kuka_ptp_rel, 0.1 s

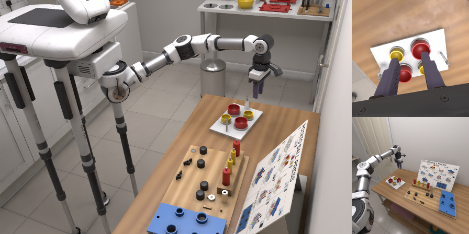R joints -50 109 87 63 74 102 0, 830 184 207, -2 0 -100, -26 -97 0, 34. Torso joints 606. Base. Camera 1005 -1050 967, -34 74 -58, 92 38 -6

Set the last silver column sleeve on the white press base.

PTP_REL {A1 3.04, A2 -0.26, A3 0.33, A4 -0.69, A5 0.28, A6 -0.18, A7 0.82}
